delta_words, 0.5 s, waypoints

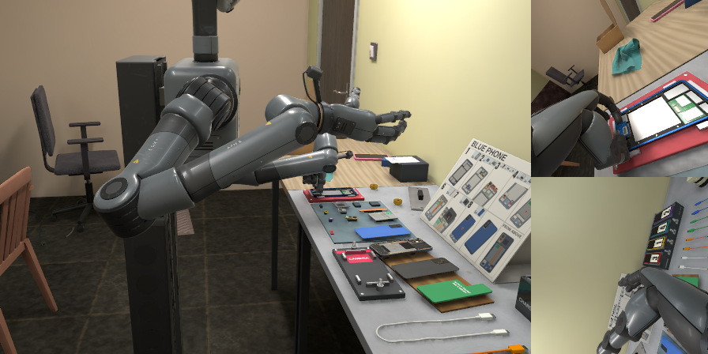R 241 178 1035, 59 -17 79, 77 42 -48, 96, tips 17 -13 122, 29 106 123, 6 107 125, -18 107 121. L 182 585 1637, 1 100 0, 30 -1 -95, 9, tips 17 -27 108, 25 -62 109, 6 -44 65, -13 -41 59. Base. Camera 610, 0 31 95, 100 -1 0

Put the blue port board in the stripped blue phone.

R right 0 L left 1 down 8 away 2 tipaway 0 close 9t501497499i500504499m500500500r500501500 B500500500
